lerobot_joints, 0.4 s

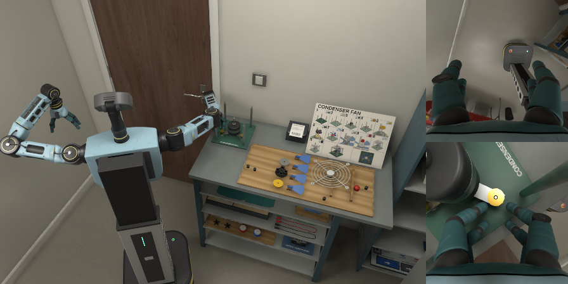R joints 76 55 -89 54 -101 99 65, 456 -518 37, -38 -18 -91, -42 91 0, 29, tips 19 -23 131, 19 22 131, -19 23 131, -19 -22 131. L joints 128 80 -94 121 -65 115 -44, 339 322 314, 0 0 -100, 0 -100 0, 112, tips 19 66 131, 19 -66 131, -19 -66 131, -19 66 131. Torso joints 733. Base. Camera -1145 -245 1457, 72 -10 -69, -18 -98 -4
{"right_j1.pos": 75.9, "right_j2.pos": 55.3, "right_j3.pos": -89.0, "right_j4.pos": 54.2, "right_j5.pos": -101.2, "right_j6.pos": 99.2, "right_j7.pos": 64.6, "right_grip.pos": 26, "right_thumb_x.pos": 18.8, "right_thumb_y.pos": -22.6, "right_thumb_z.pos": 131.3, "right_index_x.pos": 18.6, "right_index_y.pos": 22.4, "right_index_z.pos": 130.7, "right_middle_x.pos": -18.6, "right_middle_y.pos": 22.5, "right_middle_z.pos": 131.1, "right_ring_x.pos": -18.6, "right_ring_y.pos": -22.1, "right_ring_z.pos": 130.8, "left_j1.pos": 128.5, "left_j2.pos": 79.9, "left_j3.pos": -94.2, "left_j4.pos": 121.2, "left_j5.pos": -65.4, "left_j6.pos": 114.6, "left_j7.pos": -43.5, "left_grip.pos": 100, "left_thumb_x.pos": 18.6, "left_thumb_y.pos": 66.1, "left_thumb_z.pos": 131.1, "left_index_x.pos": 18.6, "left_index_y.pos": -66.1, "left_index_z.pos": 131.0, "left_middle_x.pos": -18.6, "left_middle_y.pos": -66.1, "left_middle_z.pos": 131.0, "left_ring_x.pos": -18.6, "left_ring_y.pos": 66.1, "left_ring_z.pos": 131.0, "t1.pos": 733.3, "forward.pos": 0.0, "left.pos": 0.0, "turn_left.pos": 0.0}

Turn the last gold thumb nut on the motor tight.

{"right_j1.pos": 75.2, "right_j2.pos": 59.2, "right_j3.pos": -88.7, "right_j4.pos": 61.2, "right_j5.pos": -100.8, "right_j6.pos": 99.4, "right_j7.pos": 67.6, "right_grip.pos": 26, "right_thumb_x.pos": 18.7, "right_thumb_y.pos": -22.7, "right_thumb_z.pos": 131.3, "right_index_x.pos": 18.6, "right_index_y.pos": 22.5, "right_index_z.pos": 130.6, "right_middle_x.pos": -18.6, "right_middle_y.pos": 22.6, "right_middle_z.pos": 131.1, "right_ring_x.pos": -18.6, "right_ring_y.pos": -22.2, "right_ring_z.pos": 131.1, "left_j1.pos": 128.5, "left_j2.pos": 80.0, "left_j3.pos": -94.1, "left_j4.pos": 121.3, "left_j5.pos": -65.3, "left_j6.pos": 114.7, "left_j7.pos": -43.4, "left_grip.pos": 100, "left_thumb_x.pos": 18.6, "left_thumb_y.pos": 66.1, "left_thumb_z.pos": 131.0, "left_index_x.pos": 18.6, "left_index_y.pos": -66.1, "left_index_z.pos": 131.0, "left_middle_x.pos": -18.6, "left_middle_y.pos": -66.1, "left_middle_z.pos": 131.0, "left_ring_x.pos": -18.6, "left_ring_y.pos": 66.1, "left_ring_z.pos": 131.0, "t1.pos": 733.3, "forward.pos": 0.1, "left.pos": 0.0, "turn_left.pos": 0.0}
